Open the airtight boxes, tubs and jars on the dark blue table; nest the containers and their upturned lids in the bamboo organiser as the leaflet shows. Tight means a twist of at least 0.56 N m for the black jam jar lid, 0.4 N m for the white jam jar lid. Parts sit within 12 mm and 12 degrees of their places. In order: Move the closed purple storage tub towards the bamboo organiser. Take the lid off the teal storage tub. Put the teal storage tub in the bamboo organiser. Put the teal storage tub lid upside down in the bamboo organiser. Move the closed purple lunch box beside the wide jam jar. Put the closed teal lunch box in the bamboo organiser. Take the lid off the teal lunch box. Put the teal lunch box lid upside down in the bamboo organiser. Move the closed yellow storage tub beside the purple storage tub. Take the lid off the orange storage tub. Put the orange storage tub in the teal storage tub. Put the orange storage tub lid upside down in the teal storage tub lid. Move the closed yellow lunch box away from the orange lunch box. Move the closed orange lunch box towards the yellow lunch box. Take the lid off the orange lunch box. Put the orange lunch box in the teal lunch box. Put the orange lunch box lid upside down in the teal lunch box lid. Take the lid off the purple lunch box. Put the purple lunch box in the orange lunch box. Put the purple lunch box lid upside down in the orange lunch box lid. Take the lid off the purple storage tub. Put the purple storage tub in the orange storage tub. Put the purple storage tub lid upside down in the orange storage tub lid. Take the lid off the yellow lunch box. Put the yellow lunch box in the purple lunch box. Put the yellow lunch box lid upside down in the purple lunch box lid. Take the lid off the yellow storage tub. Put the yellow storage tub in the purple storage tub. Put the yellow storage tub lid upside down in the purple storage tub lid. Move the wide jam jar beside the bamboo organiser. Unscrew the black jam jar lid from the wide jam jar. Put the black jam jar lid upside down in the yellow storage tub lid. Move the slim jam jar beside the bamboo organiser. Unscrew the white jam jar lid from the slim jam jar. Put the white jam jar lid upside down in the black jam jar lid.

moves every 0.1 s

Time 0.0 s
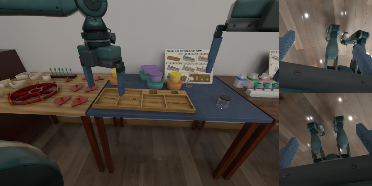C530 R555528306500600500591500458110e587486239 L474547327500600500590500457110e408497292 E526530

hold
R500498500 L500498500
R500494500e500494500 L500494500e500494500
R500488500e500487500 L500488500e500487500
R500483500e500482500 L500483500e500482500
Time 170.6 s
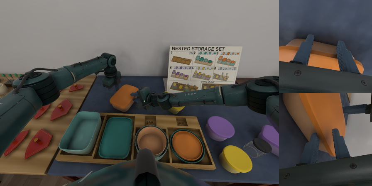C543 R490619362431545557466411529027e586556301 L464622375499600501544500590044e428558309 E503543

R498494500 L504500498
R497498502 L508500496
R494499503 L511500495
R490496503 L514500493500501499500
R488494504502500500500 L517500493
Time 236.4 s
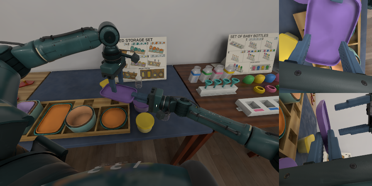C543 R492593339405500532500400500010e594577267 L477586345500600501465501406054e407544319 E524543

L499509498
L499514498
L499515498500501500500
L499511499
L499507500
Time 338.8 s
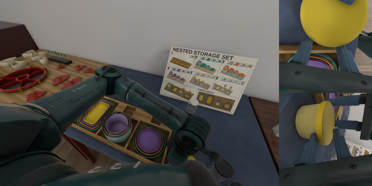C543 R550618271441536572464408517029e623567177 L534623284498600504437502422045e474563326 E524543

R489494505508500490500
R492494503504498500500 L507500491
R495496502501495510500 L505500493
R497499501498493515500 L502500496
R498500500496492516500 L500500499
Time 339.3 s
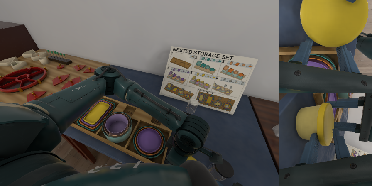C543 R550617270434533567469406515027e623566176 L534623283500600502437502423045e473564326 E524543

R498500501496492514500 L494500504
R497499501497493509500 L489500508
R496493501496496501500 L491500507
R496486502494498495500 L495500504
R496487504495500494500 L500500501
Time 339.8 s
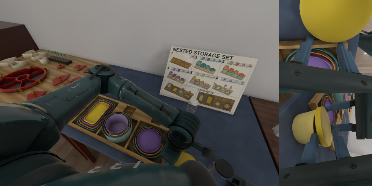C543 R548614271427535558472406521027e626564182 L531623286501600501436501423044e468563328 E524543

R495494505 L504500497
R496499504499500500473 L505500495
R498501502 L503500497
hold
hold
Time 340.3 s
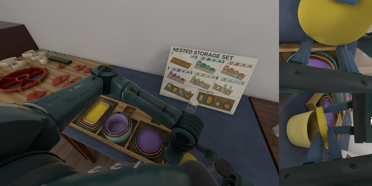C543 R546613272427537558471407523010e627563185 L532623284500600501436501423044e470564327 E524543

hold
hold
R500498500501500500500 L498498502
R500493500502500501500 L495494504e495492503
R500489500502500502500 L494492505
R500488500502500503500 L496492503
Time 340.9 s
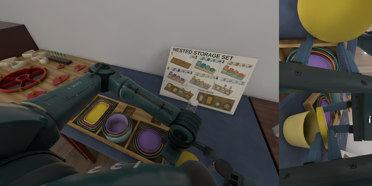C543 R546611272427534559473406521010e627562184 L531621286501600501436501423044e468561328 E524543

R499491500 L498489502
R499496500501500501500 L498484502
L498484502
L498488502
L499493501
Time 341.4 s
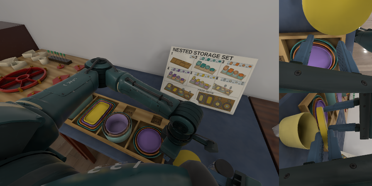C543 R546608272426532559475405520010e627562183 L529614287501600501436502423044e467558329 E524543

hold
hold
hold
R503496502500499501500
R508491505501498502500
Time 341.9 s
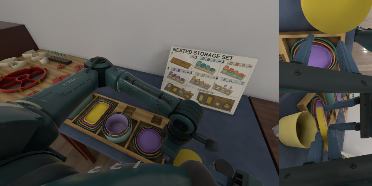C543 R547607273425531559476405519010e627562183 L529614287500600501436501423044e467557329 E524543

R516485510502496504500
R524479514503493507500e499503499
R533474519505491509500e499509503
R539471523506489511500
R542470525506489511500 L504499497
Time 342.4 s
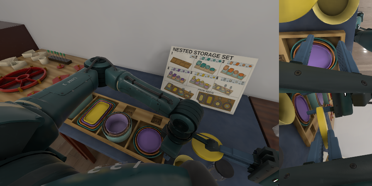C543 R564593283413514547488401508010e627565185 L529613287500600501436501423044e467557329 E524543

R542471524506489511500 L509498493500500500493
R538474522506490510500 L516498486
R532478518505491509500 L522500481
R523484513503493507500 L524503480500500501500
R514490508502496504500 L521504483
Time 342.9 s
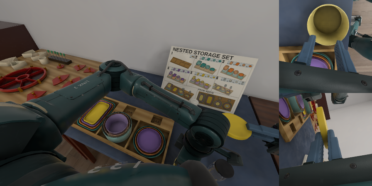C543 R582581293406496533504400499010e626577199 L540614278499600502436501423037e480558325 E524543

R506495504 L513505489
L506504494
L502502498
R500501500
hold
L500500500
L500501500
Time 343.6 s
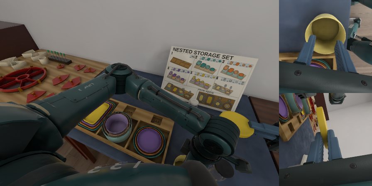C543 R583581293406495532504400498010e626578201 L542615276500600502436501423037e484559323 E524543

L500506500
L500511500501500499500
L500516500
L500519500
L501515500
